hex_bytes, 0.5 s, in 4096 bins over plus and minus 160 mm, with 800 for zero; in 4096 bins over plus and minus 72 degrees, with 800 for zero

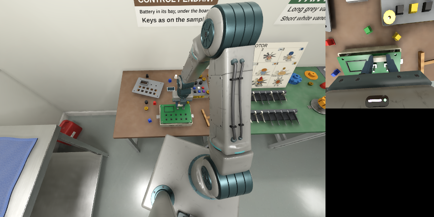R 111 719 414, 0 100 0, 100 0 3, 35. Base. Camera 785, 0 88 47, 100 0 0

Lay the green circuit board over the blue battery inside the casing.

8037FB89D800800800FEA800800800
